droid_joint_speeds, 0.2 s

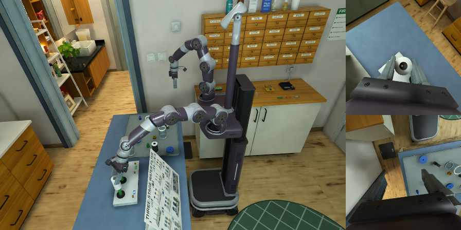R joints 37 0 12 118 0 49 -37, 300 -368 301, 0 0 -100, 0 100 0, 94. L joints 22 67 -3 54 -19 33 -147, 669 479 182, 39 36 -85, 67 -74 0, 41. Torso joints 805. Base. Camera 308 1186 1111, 2 -81 -59, -100 3 -6

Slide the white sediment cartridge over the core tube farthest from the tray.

[-0.01, 0.01, 0.00, 0.00, 0.00, 0.00, 0.01, 0.00, 0.00, 0.15, 0.06, -0.07, -0.09, -0.14, 0.10, 0.62, 0.000, 0.000, 0.000, 0.00]
